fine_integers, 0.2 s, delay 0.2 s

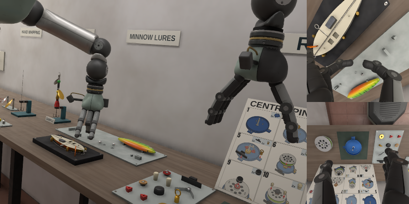R 375 -454 238, 0 0 -100, 0 100 0, 126, tips 0 -75 145, 23 74 147, 0 74 147, -23 74 147. L 516 132 56, -3 -1 -100, 81 59 -3, 21, tips 0 20 129, 23 -102 129, 0 -18 130, -23 -101 131. Base. Camera -149 -572 324, 83 55 -13, 56 -82 13
37492,-45383,23830,3,-31395,-25,12610,0,-7530,14509,2303,7363,14674,0,7363,14674,-2303,7363,14674,51639,13202,5587,-14212,-27821,338,2050,0,2016,12921,2303,-10245,12895,0,-1804,13041,-2303,-10097,13071,0,0,0

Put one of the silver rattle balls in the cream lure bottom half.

37444,-45370,23840,1,-31407,-15,12610,0,-7528,14510,2303,7360,14675,0,7360,14675,-2303,7360,14675,56083,12028,2941,-9490,-29954,23,2030,0,1995,12908,2303,-10254,12884,0,-1847,13047,-2303,-10311,12859,-8,-2,-2
